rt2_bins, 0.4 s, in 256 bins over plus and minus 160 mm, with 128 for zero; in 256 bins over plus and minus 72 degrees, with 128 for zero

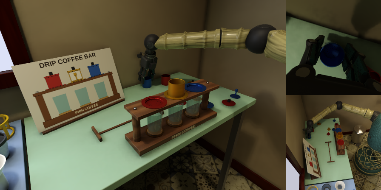R 1005 -203 51, 29 0 -96, -2 -100 0, 55. Camera 210 367 433, 74 -50 -45, -58 -82 -3

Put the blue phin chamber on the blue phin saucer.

0 125 128 146 128 128 128 142
